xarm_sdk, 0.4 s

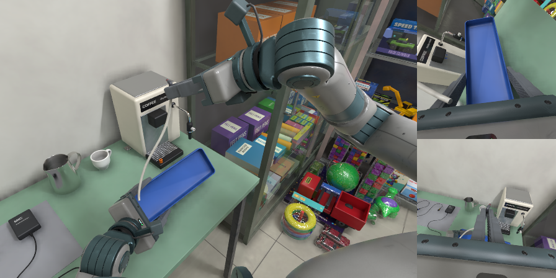R 506 218 419, 54 70 -48, 79 -61 0, 6. L 522 290 67, 88 -23 -42, -48 -49 -73, 100. Camera 62 185 648, 78 -7 -62, -6 -100 3
right.set_servo_cartesian([506.3, 218.3, 419.3, -179.9, -61.6, 52.1])
right.set_gripper_position(41)
left.set_servo_cartesian([522.2, 290.1, 67.3, -120.2, -32.6, -87.5])
left.set_gripper_position(661)

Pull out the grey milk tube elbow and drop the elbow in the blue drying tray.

right.set_servo_cartesian([502.3, 215.0, 417.1, -179.8, -61.9, 52.0])
right.set_gripper_position(0)
left.set_servo_cartesian([522.1, 290.0, 67.7, -120.0, -32.7, -87.6])
left.set_gripper_position(594)
